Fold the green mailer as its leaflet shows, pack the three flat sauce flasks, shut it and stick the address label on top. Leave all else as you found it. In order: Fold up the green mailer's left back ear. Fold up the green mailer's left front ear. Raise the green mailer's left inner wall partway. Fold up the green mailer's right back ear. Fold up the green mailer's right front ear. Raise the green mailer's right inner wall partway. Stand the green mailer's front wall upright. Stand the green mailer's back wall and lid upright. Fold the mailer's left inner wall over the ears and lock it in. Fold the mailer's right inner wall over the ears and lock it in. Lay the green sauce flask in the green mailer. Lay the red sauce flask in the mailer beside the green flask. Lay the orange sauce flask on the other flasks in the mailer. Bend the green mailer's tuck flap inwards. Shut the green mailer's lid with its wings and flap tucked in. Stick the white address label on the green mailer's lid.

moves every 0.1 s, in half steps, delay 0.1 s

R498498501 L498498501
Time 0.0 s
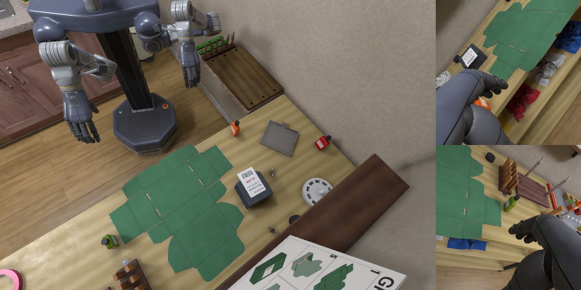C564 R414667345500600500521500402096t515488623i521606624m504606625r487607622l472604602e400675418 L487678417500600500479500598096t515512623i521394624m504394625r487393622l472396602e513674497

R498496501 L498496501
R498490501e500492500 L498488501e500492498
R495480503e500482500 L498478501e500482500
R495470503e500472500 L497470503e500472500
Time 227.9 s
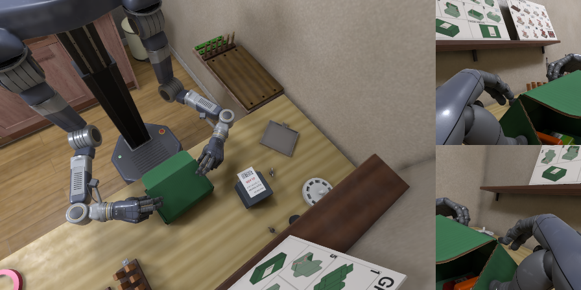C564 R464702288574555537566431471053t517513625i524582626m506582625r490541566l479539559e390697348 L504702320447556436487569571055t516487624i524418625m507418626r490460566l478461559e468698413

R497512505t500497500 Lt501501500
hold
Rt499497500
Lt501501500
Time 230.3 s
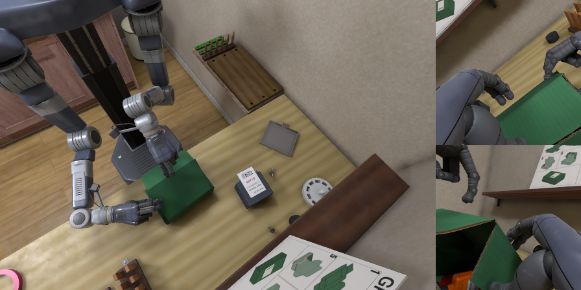C564 R464706286575553538564428474055t516512624i523583626m506582625r490541566l479539559e391696345 L474685314514597480447524582056t515488624i524418625m507418626r490460566l478461559e461695402

Rt498501500i500498499
L502498500
R501504504 L508500494509500506500
R501506504i500498500 L513502489516500512500
R501508502 L508518492
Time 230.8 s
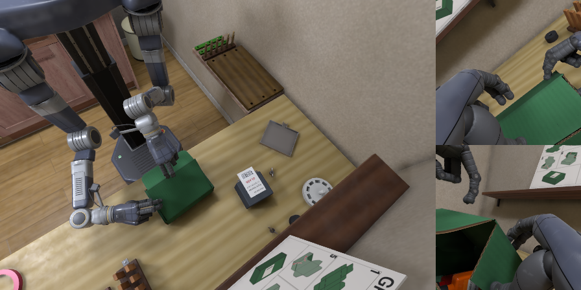C564 R463706286575553538564428474054t515513624i524583625m506582625r490541566l479539559e391696345 L475685313510598484447519583056t515488624i524418625m507418626r490460566l478461559e462693398

R501510502t499499500 L502538500497500497500
Rt498498500 L501540506474500481500
R503508505t497497500i499496500 L503532505454500470500
R503508505t496495500i499495500 L507532498457500473500
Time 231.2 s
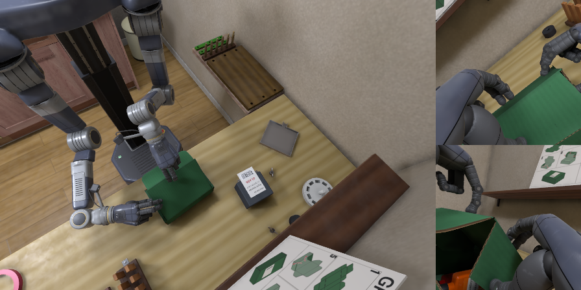C564 R463707286576553538564428474052t516515624i524583625m506582625r490541566l479539559e391695344 L476692312517595475449531580056t515488624i524418625m507418626r490460566l478461559e459699413

Ri499495501 L511536490469500482500
Rt497493500 L511538488482500489500
L509540490491500494500
Rt496491500i500500499 L505538497487500493500
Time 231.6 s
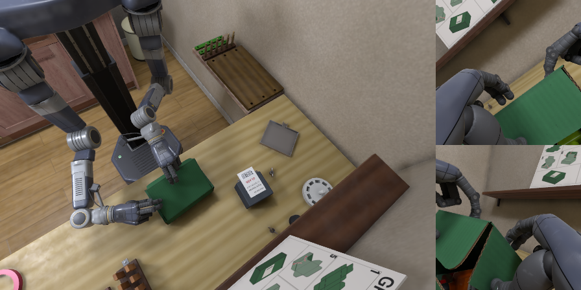C564 R463707286575553538564428474049t516516624i523579626m506582625r490541566l479539559e391695344 L478699309528586457454552572056t515489624i524418625m507418626r490460566l478461559e457701423

Rt496490500i500502499 L501534506482500489500
Rt495489500i500503500 L495526511481500487500
Rt495488500 L493518511484500488500
L494510507491500494500
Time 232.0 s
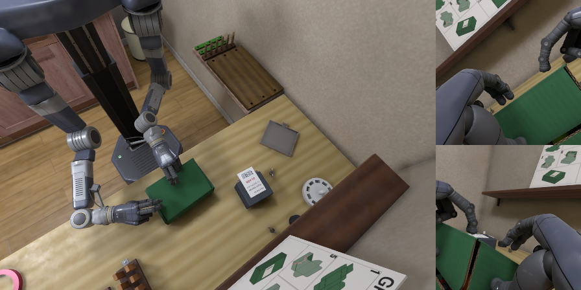C564 R463707286576553538564428474050t516516624i523581625m506582625r490541566l479539559e391695344 L478705310534578447458563565055t515488624i524418625m507418626r490460566l478461559e455701432

Rt495487500
Rt495486500 L500502500498500500500
Rt495485500 Lt501500501
Rt495485500
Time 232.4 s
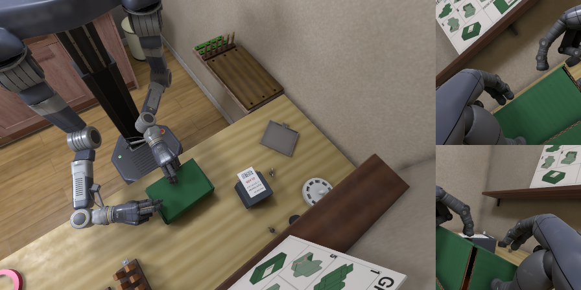C564 R464707286576553538564428474051t516515624i523582626m506582625r490541566l479539559e391695344 L477705311535576445459565564055t514488624i524418625m507418626r490460566l478461559e455701433

Rt495484500 L502502500
L499504504
Rt495483499 L496506507t501501500
L493508513503500503500
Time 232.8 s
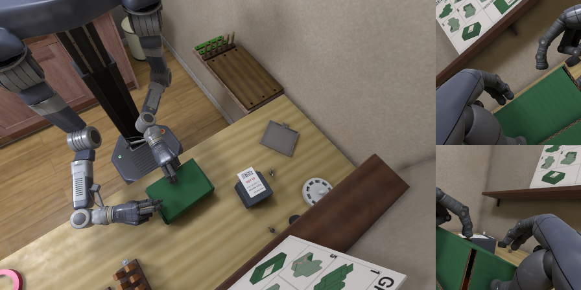C564 R464706286576553538564428474052t516515625i523582626m506582625r490541566l479539559e391695344 L477706311535576445459565564054t515487625i524418625m507418626r490460566l478461559e455701434

Rt495482499 L492508517509500506500t501502500
Rt494482498 L494506515527498517500
Rt494481498 L493510513545498527500i500503500m500503499
L494514509554500534500t499500499i500504500m499504499
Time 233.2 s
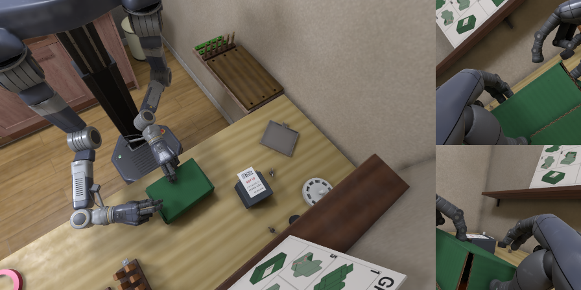C564 R464706286576553538564428474053t516514625i523582626m506582625r490541566l479539559e391695344 L475708314528585456453552571059t516489625i524415625m507415626r490460566l478461559e456701429

L494518507555502536500i499505500
Rt493481498 L495520505546502530500m499506500
L497522503534500523500i499504500
Rt493482498 L497518503519500513500m500506500
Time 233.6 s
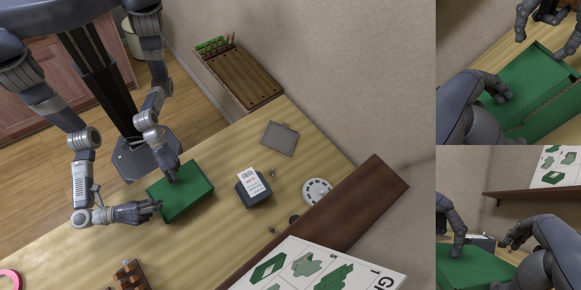C564 R464706286576553538564428474054t516513624i523582626m506582625r490541566l479539559e391695344 L473712316507599490447512584056t515488624i523419625m506417625r490460566l478461559e459699413

Rt493483498 L500508502i500499500
Rt493484498
Rt494486498 Li501498500
Rt494487498 L500506502i501498500
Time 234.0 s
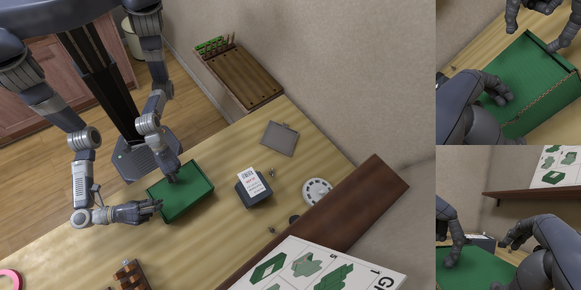C564 R464706286576553538564428474054t515513623i523582626m506582625r490541566l479539559e391695344 L473713317504600495447506584055t515488624i524419625m506419625r490460566l478461559e460699412

Rt495488498
Rt495489498 Lm501502500
hold
Li500499500m501501500
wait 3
Lm500500501
hold
hold
Li499499501m500499501
hold
Li499499500
hold
hold
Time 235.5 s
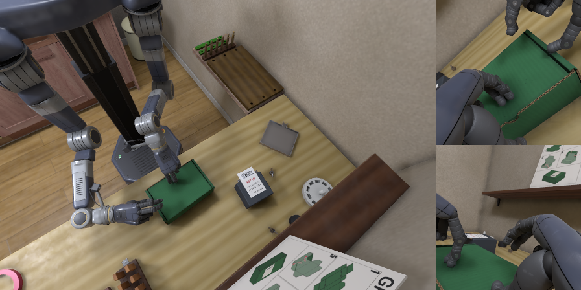C564 R464707286576553538564428474054t515513621i523582626m506582625r490541566l479539559e391695344 L473713317504600495447506584056t515488624i523417626m506419625r490460566l478461559e460699412

Rt496489500 Lm500498501
Li500501500
Li501501500
hold
hold
Lm500497501
Li500501500
hold
hold
hold
Lm500497501
hold
Lm500496501
hold
hold
hold
Rt497489500 Lm501496501
hold
hold
hold
Lm500495501
hold
Li499501499
hold
Li499501500
Li500499500
Li501499501
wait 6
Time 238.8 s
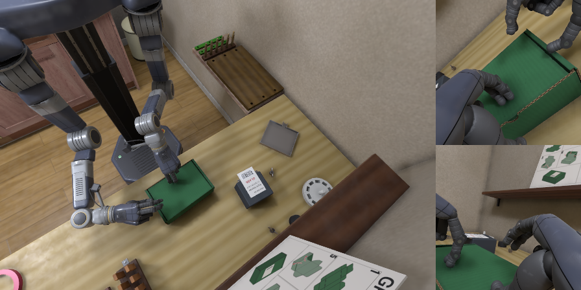C564 R464707286576553538564428474054t515513622i523582626m506582625r490541566l479539559e391695344 L473713317504600495446506584056t515488624i524418626m506418626r490460566l478461559e460699412

hold
Lm501496502
hold
hold
hold
hold
Lm500495501
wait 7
R500506502 L502504500t500499501i500501500m500497501
R496498499 L499494504t500490500i500509499m500508500
R489486495 L497480505t501494500i500502500m500502500
R482470489 L496462509t501481497i499509499m500511497r500500498l500500499
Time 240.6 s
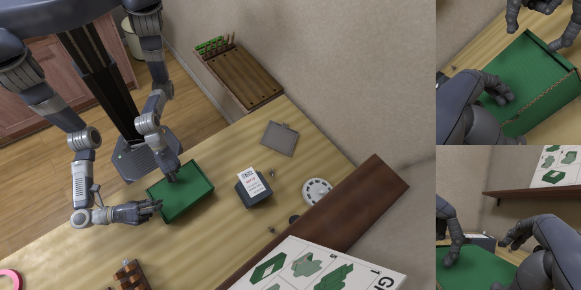C564 R463706286575554538565428474060t514506622i523582626m506582625r490541566l479539559e391695344 L473712317503600496446505584045t515482624i524424625m506422626r490460566l478461559e460699411

R479458487t499499501 L500452516496500499500t503466490i498516497m499518495r500500497l501500497
R480460489t502507502 L529460524485500492500t500501500i500503500m500503500r500500501l500500501
R485472494t502509502 L567476529475502486500t499509503i501498501m500498502r500500502
R494484499 L591490531468502480500i501496502m501496503l500500502
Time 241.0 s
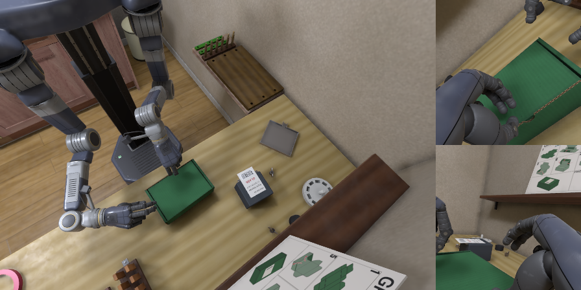C564 R459698283575553538564428474058t514509623i523582626m506582625r490541566l479539559e391695342 L479704321509599486448517583028t516472623i523429625m506429624r490460566l478461559e459700417

Rt501503501 L600496531464502479500
L602496531464504479500t500501500
L601496533462504478500
L600496531462502478500
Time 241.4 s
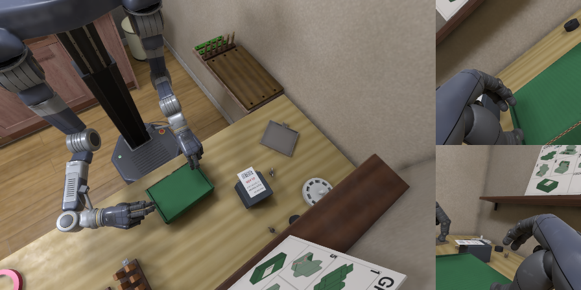C564 R459698283575553538564428474055t515512624i523582626m506582625r490541566l479539559e391695342 L502702327522589460455546576032t515477624i524430626m507430626r490460566l479461560e452701434

L596498530464502479500
L581498524471500483500
R500500502 L561498519477500486500
L550498514481502487500
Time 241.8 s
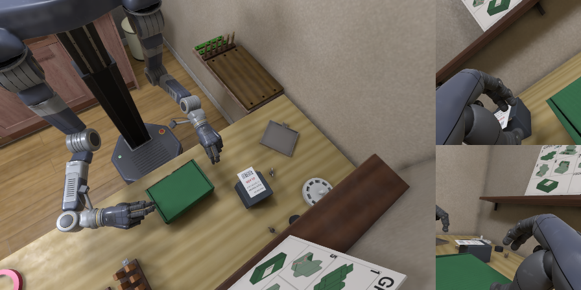C564 R459698283575553538564428474055t515512624i523582626m506582625r490541566l479539559e391695342 L520702331532574441462567564032t515477624i524430626m507430626r490460566l479461560e448700437

L548498516482502487500
L548498516482502489500
L548498514482500489500
L550496514480500489500
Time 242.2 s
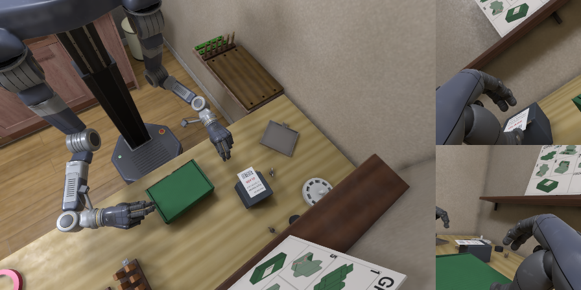C564 R459698283575553538564428474055t515512624i523582626m506582625r490541566l479539559e391695342 L532701334538563432469578555032t515477624i524430626m507430626r490460566l479461560e449701434

L550496514481502487500
L550496514482502487500
L548498514482502489500
L534496510485500492500
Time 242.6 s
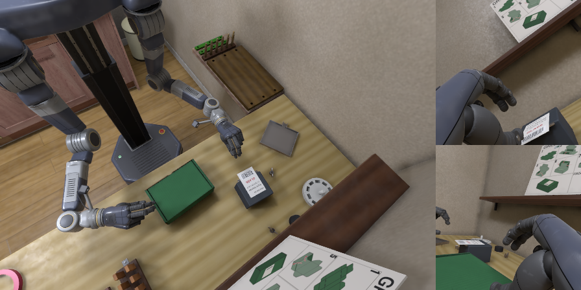C564 R459698283575553538564428474055t515512624i523582626m506582625r490541566l479539559e391695342 L543701336541550424476587544032t515477624i524430626m507430626r490460566l479461560e453701428

hold
L500498502
hold
hold
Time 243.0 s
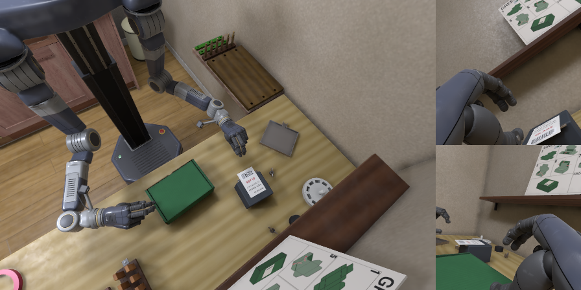C564 R459698283575553538564428474055t515512624i523582626m506582625r490541566l479539559e391695342 L545700337542547423477588541032t515477624i524430626m507430626r490460566l479461560e454701427

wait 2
L496500499
hold
L498500501
hold
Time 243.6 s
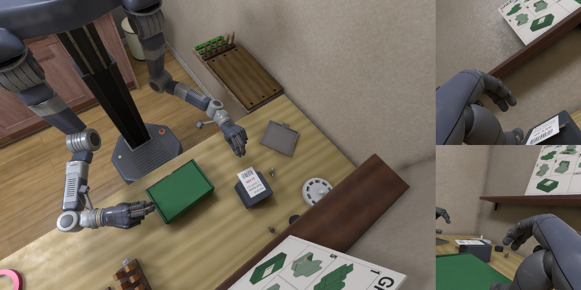C564 R459698283575553538564428474055t515512624i523582626m506582625r490541566l479539559e391695342 L545701336542547423477588541032t515477624i524430626m507430626r490460566l479461560e454701427

hold
L503508495
L507518487
L512530478
L517542473
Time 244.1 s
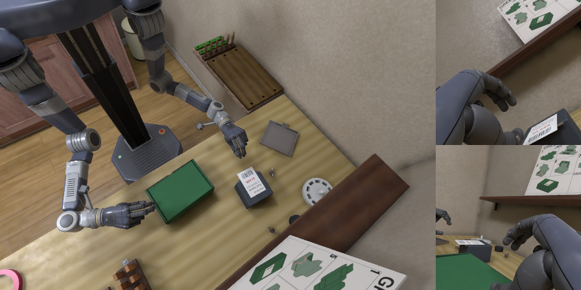C564 R459698283575553538564428474055t515512624i523582626m506582625r490541566l479539559e391695342 L546703334542547423477588541032t515477624i524430626m507430626r490460566l479461560e456701425

L518542469
L518538469
L516528469
L515518471
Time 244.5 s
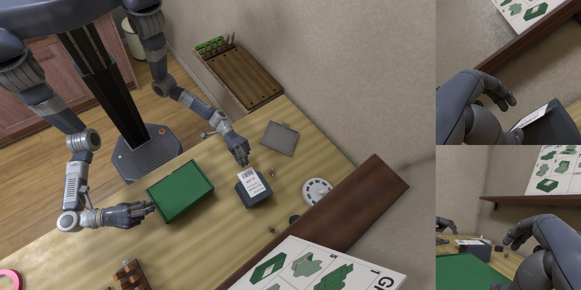C564 R459698283575553538564428474055t515512624i523582626m506582625r490541566l479539559e391695342 L550713327542547423477588541032t515477624i524430626m507430626r490460566l479461560e462700418

L512510478
L507506487
L501504494
L500500500
